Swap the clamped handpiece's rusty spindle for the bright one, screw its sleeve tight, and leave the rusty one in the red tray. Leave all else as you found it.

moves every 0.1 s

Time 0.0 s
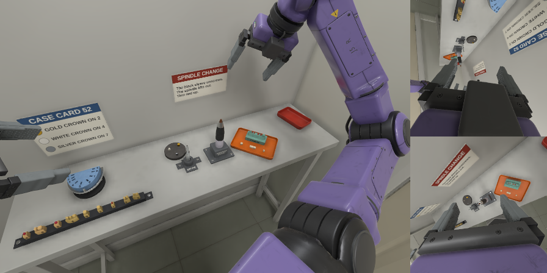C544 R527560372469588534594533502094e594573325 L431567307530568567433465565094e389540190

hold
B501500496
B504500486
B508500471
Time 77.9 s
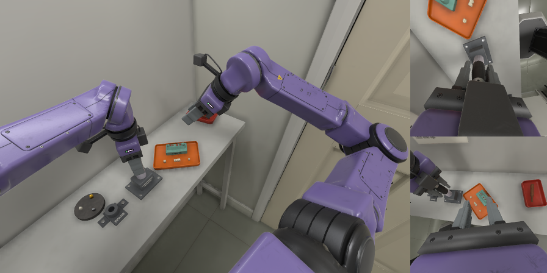C544 R488588360437574522533500594036e595582324 L452614334500600500551500414038e427549254

L500500499500422500500
L500500500500426500500
L500500500500446500500
L500500500500468500500
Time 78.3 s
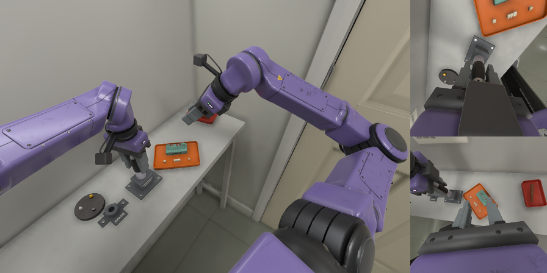C544 R488588360437574522533500594036e595582324 L452614334500600500595500470038e428547254

hold
L500500500500496500462
hold
hold
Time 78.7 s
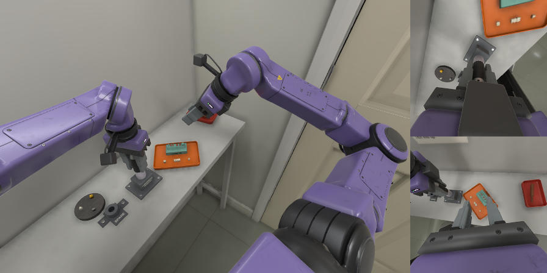C544 R488588360437574522533500594036e595582324 L452614334500600500597500476027e428547254

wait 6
L500501500
hold
hold
L500501500500523500500
L500501500500546500500
L500501500500566500500
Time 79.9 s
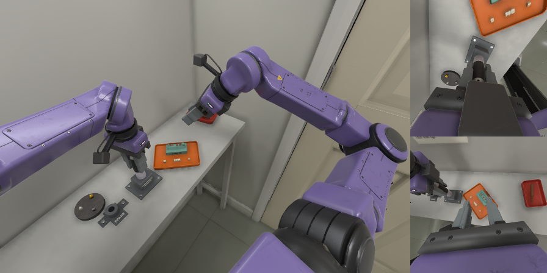C544 R488588360437574522533500594036e595582324 L452614334500600500588500452027e428548254

L500501500500572500500
L500501500500565500500
L500501500500554500500
L500501500500544500500
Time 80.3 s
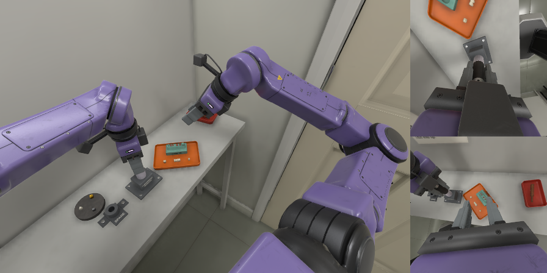C544 R488588360437574522533500594036e595582324 L452614334500600500538500408027e427549254

L500501500500540500500
L500501500500538500500
L500501500500538500500
L500501500500537500500
